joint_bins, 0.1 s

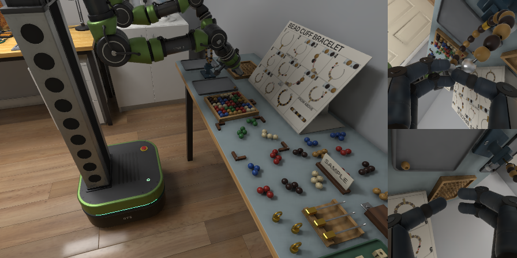R joints -1 2 96 3 -56 -105, 597 -118 885, 36 66 -65, -58 71 40, 15, tips 0 -16 129, 12 15 131, -12 15 130. L joints -11 8 97 20 -74 -123, 540 -14 946, -10 -79 -61, 81 29 -51, 0, tips 0 7 127, 12 -11 131, -12 -2 127. Torso joints 686. Base. Camera 190 -990 1308, 20 75 -63, 97 -26 0

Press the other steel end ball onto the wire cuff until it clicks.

128 128 128 128 128 128 29 128 128 128 128 128 128 128 128 128 128 129 126 131 129 127 0 128 128 128 128 129 127 128 128 128 128 128 128 128
